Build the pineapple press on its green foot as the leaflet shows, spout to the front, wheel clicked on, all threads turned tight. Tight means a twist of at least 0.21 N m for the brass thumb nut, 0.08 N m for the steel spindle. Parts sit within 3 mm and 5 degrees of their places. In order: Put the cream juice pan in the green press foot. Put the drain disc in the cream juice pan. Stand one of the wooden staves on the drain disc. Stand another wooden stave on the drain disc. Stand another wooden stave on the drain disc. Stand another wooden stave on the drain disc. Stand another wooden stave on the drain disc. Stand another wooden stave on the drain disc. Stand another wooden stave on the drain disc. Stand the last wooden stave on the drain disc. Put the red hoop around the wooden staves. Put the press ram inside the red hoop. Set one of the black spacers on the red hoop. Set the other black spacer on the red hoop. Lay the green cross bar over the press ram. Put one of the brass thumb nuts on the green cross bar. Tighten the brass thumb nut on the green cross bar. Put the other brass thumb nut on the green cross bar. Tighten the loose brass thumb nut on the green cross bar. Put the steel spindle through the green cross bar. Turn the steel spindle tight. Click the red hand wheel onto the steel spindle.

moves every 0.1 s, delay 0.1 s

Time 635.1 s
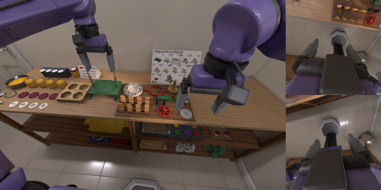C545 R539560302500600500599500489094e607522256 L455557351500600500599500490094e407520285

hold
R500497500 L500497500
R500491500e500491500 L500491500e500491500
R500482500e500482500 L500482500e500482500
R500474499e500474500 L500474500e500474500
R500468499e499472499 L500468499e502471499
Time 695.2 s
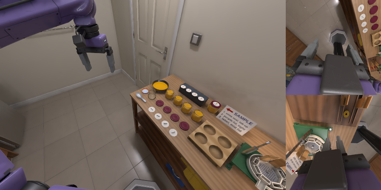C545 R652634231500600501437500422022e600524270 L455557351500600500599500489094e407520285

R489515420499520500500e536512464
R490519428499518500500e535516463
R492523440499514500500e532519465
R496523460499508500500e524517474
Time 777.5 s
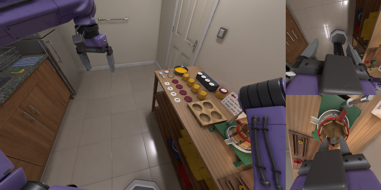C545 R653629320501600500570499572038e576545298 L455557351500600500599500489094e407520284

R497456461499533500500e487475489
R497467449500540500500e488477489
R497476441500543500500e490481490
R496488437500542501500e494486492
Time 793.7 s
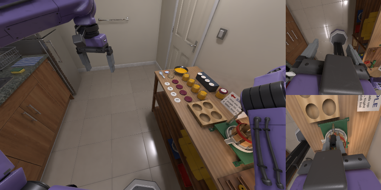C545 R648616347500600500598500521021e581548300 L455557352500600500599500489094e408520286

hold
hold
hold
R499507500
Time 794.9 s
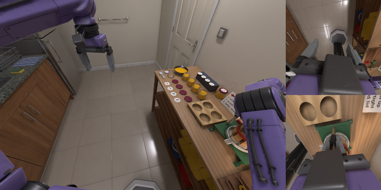C545 R647632346499600500598501522022e581554301 L455557351500600500599500489094e407520285

hold
hold
hold
hold
R500491500
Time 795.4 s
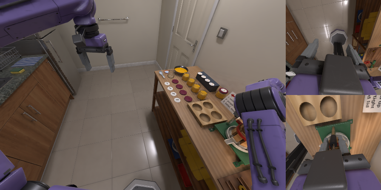C545 R647632346499600500598501522034e581554301 L455557351500600500599500489094e407520285

R500480500e497493499
R500462500
R499449498500501500504
R499449493500502500500
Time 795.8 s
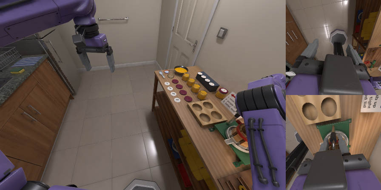C545 R647624346499600500598501522034e580552300 L455557351500600500599500489094e407520284

R499459485500503500500
R500476470500506500500e485479494
R501487455500510500500e479480495
R501495439499516500500e476480494
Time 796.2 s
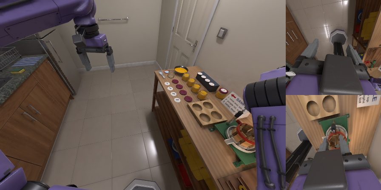C545 R647610337499600501599500515038e575541297 L455557351500600500599500489094e407520285

R501497428499520500500e478480493
R500499421499523500500e481481492
R500500419500524500500e486484492
R500503419500524500500e491487492
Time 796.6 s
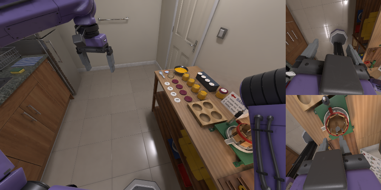C545 R648610315500600501600500493038e569536295 L455557351500600500599500490094e407520285

R501506420499524500500e498490493
R501511421499523500500e504494495
R501516422499523500500e512497497
R501522423499523500500e519501498
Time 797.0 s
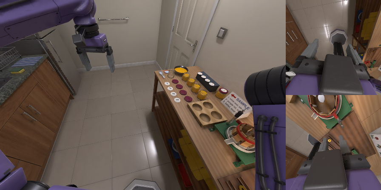C545 R648612288500600501594500465038e568531292 L455557351500600500599500489094e407520285

R501527424499523500500e526504498
R501531424499523500500e533507497
R501532425499523500500e540509495
R501532425499523500500e546510491
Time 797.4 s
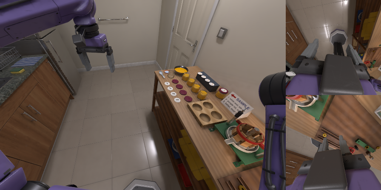C545 R648622258500600501579501439038e579532290 L455557351500600500599500489094e407520285

R501532425499523500500e550511487
R501532425499523500500e554513481
R501532425499523500500e556515475
R501532425499523500500e557518469
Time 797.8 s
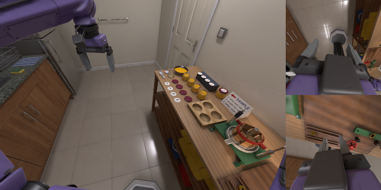C545 R648632236500600501562501421038e593535287 L455557351500600500599500489094e407520285

R501532425499523499500e556521463
R501532425499523499500e554523457
R501532427499522500500e550525453
R501533435499519500500e543528453
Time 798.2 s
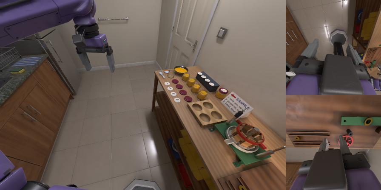C545 R648643211500600501538501408038e612542274 L455557351500600500599500489094e407520285

R501534448499515500500e533525458
R500531466499509499500e522521469
R501524482
R500514493
